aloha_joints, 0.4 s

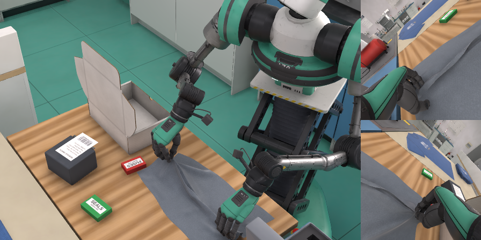R joints 22 33 -24 124 8 -95 52, 483 -206 66, 0 1 -100, 94 -34 0, 0, tips 14 35 123, 21 47 124, 4 46 125, -12 47 122, -28 49 109. L joints 34 15 -30 96 18 -72 12, 570 70 15, 1 -1 -100, -94 34 -1, 37, tips 15 -14 124, 21 -69 126, 4 -65 125, -13 -65 121, -28 -72 110. Torso joints 210. Base. Camera 1397 463 1144, -64 -44 -63, -56 83 0
[0.594, 0.258, -0.520, 1.670, 0.318, -1.260, 0.213, 0.39, 0.015, -0.014, 0.124, 0.021, -0.069, 0.126, 0.004, -0.065, 0.125, -0.013, -0.065, 0.121, -0.028, -0.072, 0.110, 0.383, 0.574, -0.413, 2.167, 0.147, -1.661, 0.900, 0.00, 0.014, 0.035, 0.123, 0.021, 0.047, 0.124, 0.004, 0.046, 0.125, -0.012, 0.047, 0.122, -0.028, 0.049, 0.109, 0.210, 0.000, 0.000, 0.000]

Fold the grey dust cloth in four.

[0.589, 0.258, -0.523, 1.659, 0.317, -1.255, 0.211, 0.30, 0.015, -0.015, 0.124, 0.021, -0.061, 0.125, 0.004, -0.057, 0.125, -0.013, -0.057, 0.121, -0.027, -0.063, 0.110, 0.386, 0.572, -0.413, 2.164, 0.147, -1.662, 0.899, 0.00, 0.018, 0.060, 0.113, 0.019, 0.032, 0.118, 0.005, 0.039, 0.121, -0.013, 0.047, 0.122, -0.028, 0.050, 0.109, 0.209, 0.000, 0.000, 0.000]
